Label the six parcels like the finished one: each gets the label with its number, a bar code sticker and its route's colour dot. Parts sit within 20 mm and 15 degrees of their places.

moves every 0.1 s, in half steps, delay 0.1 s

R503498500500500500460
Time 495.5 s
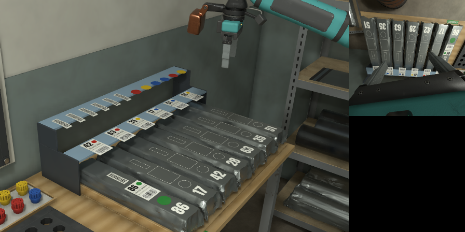C526 R548599559500600500470500405107

R491502495499508504460
R471508488495520512460
R446518480494532519460
R426528470492540525465
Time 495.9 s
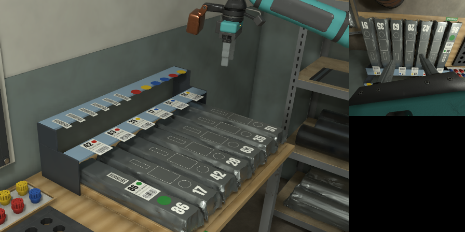C526 R544600557496600499463497407043

R415538463490544526500
R412546458490546526500
R413550456490546526500
R413554453492546527500
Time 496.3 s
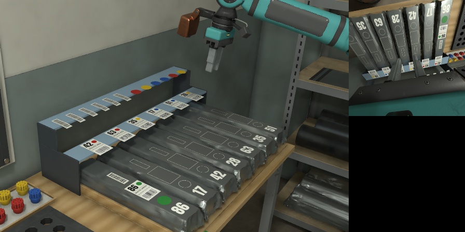C526 R531607552483598497444487418030

R416556453492544527500
R418560455492544527500
R418562455492544527500
R418564455491546529500
